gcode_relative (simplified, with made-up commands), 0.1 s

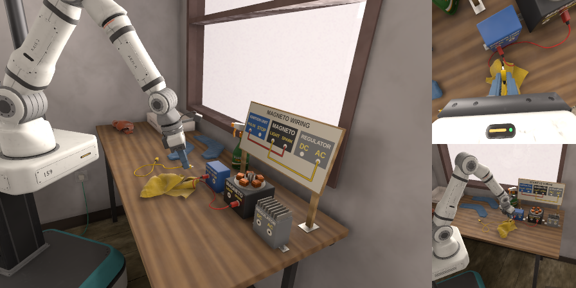R 566 137 92, 28 13 -95, 41 -91 -1, 11. Base. Camera 863 -562 449, -25 90 -35, 96 28 5

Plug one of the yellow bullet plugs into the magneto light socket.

G91 G1 X14.6 Y-12.4 Z-2.0 A0.3 B-0.7 C3.7 S0.0
